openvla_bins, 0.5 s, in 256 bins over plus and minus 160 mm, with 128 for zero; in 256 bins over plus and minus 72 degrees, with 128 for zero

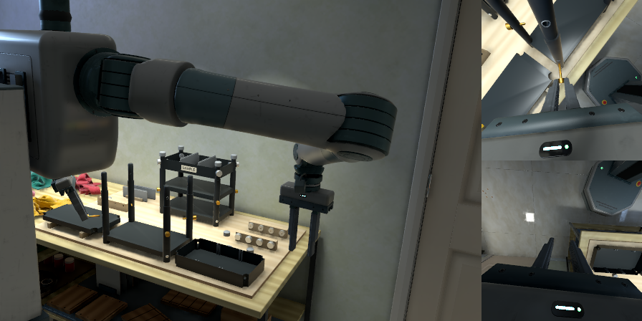R 159 228 1090, -5 96 26, -86 -17 48, 40. L -561 197 1497, 31 88 37, 33 26 -91, 14. Base. Camera 1511, 5 -96 -26

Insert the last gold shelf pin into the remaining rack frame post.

128 128 128 128 128 128 80 135 127 131 127 127 127 0 128 128 128
